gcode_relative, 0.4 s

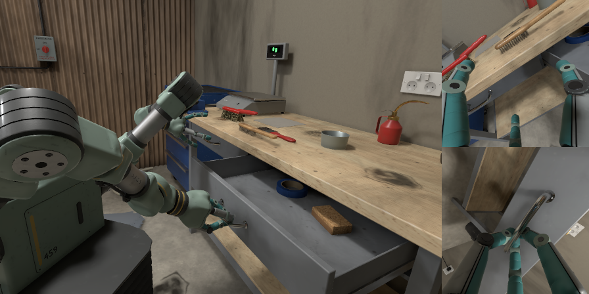R 461 181 51, 59 63 -51, 35 36 86, 0, tips 0 -8 147, 5 2 147, -5 2 147. L 226 612 159, 76 57 -30, 60 -80 0, 142, tips 0 82 147, 71 -41 147, -71 -41 147. Camera 614 -419 447, -27 91 -30, 96 29 3

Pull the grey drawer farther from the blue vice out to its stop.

T1 G91 G1 X-54.5 Y-56.3 Z-1.3 A-7.6 B4.3 C-3.0 S43.5
T2 G91 G1 X-0.1 Y0.0 Z0.0
